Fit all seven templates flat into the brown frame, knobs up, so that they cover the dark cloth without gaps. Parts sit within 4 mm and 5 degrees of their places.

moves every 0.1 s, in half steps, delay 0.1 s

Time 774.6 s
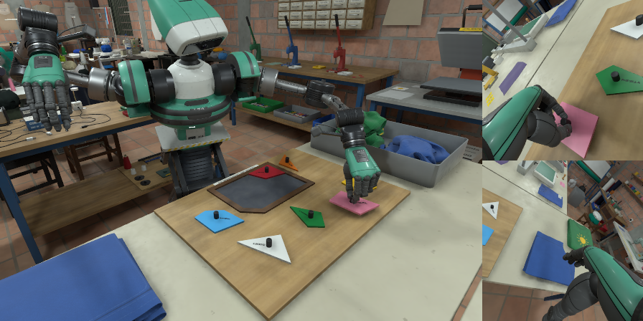C526 R395551413500600500539500408096t515488623i521606624m504606625r487607622l472604602e330534492 L571615422501600500487500599002t515466624i516442625m506456570r490460562l479460555e569572531

L488482511500528500500m500500497r500500497l500500498
L480486516500546500500e504492510
L474490524500562500500m500500497r500499497l500499498
L468490530501574501500
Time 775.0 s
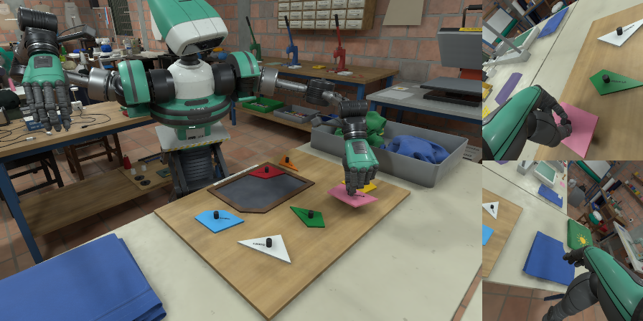C526 R395551413500600500539500408096t515488623i521606624m504606625r487607622l472604602e330534492 L568611424501600500504500600002t515466624i516442625m507456567r490460559l479460553e570571532

L465494533501582501500m500500497l500499499
L462496533501584501500
L462498533501584501500m500499498r500499499l500499499
L461498531501586501500
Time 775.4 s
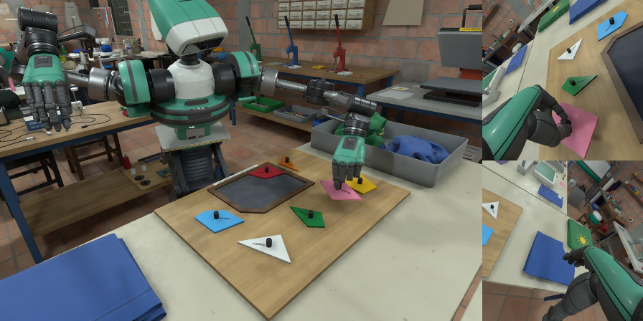C526 R395551413500600500539500408096t515488623i521606624m504606625r487607622l472604602e330534492 L562610430501600500555499584002t515466624i516442625m507456564r490459557l478459552e569572531

L462498533501586501500e486500461
L461500534501586501500r499498499e485496460
L462500535501584501500
L461500534501586501500
